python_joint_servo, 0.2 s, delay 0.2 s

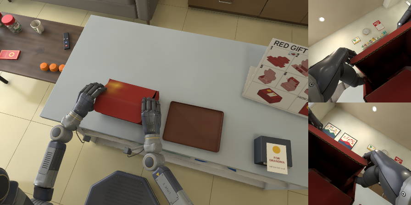R joints 80 42 -127 106 -86 -34 120, 509 -100 131, 82 28 -50, 47 17 87, 34, tips 14 26 125, 21 79 126, 4 71 126, -12 69 122, -28 71 109. L joints 21 -12 -18 105 96 -25 -98, 516 107 131, 81 -31 -50, -46 18 -87, 48, tips 15 -15 125, 21 -78 125, 4 -78 125, -12 -78 121, -28 -81 109. Torso joints 588. Base. Camera 202 -251 952, 37 14 -92, 26 -96 -4
right.servo_j([1.401, 0.734, -2.211, 1.854, -1.503, -0.591, 2.087])
right.gripper.move(0.034)
right.move_thumb(0.014, 0.026, 0.125)
right.move_index(0.021, 0.079, 0.126)
right.move_middle(0.004, 0.071, 0.126)
right.move_ring(-0.012, 0.069, 0.122)
right.move_little(-0.028, 0.071, 0.109)
left.servo_j([0.363, -0.209, -0.316, 1.829, 1.675, -0.429, -1.707])
left.gripper.move(0.048)
left.move_thumb(0.015, -0.015, 0.125)
left.move_index(0.021, -0.078, 0.125)
left.move_middle(0.004, -0.078, 0.125)
left.move_ring(-0.012, -0.078, 0.121)
left.move_little(-0.028, -0.081, 0.109)
torso.move(0.588)
base.move(0.000, 0.000, 0.000)

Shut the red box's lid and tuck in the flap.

right.servo_j([1.400, 0.733, -2.210, 1.851, -1.502, -0.592, 2.087])
right.gripper.move(0.032)
right.move_thumb(0.015, 0.026, 0.125)
right.move_index(0.021, 0.080, 0.126)
right.move_middle(0.004, 0.068, 0.125)
right.move_little(-0.027, 0.071, 0.109)
left.servo_j([0.365, -0.166, -0.289, 1.807, 1.632, -0.477, -1.630])
left.gripper.move(0.063)
left.move_thumb(0.017, -0.004, 0.124)
left.move_index(0.021, -0.088, 0.125)
left.move_middle(0.004, -0.088, 0.125)
left.move_ring(-0.012, -0.088, 0.121)
left.move_little(-0.028, -0.091, 0.108)
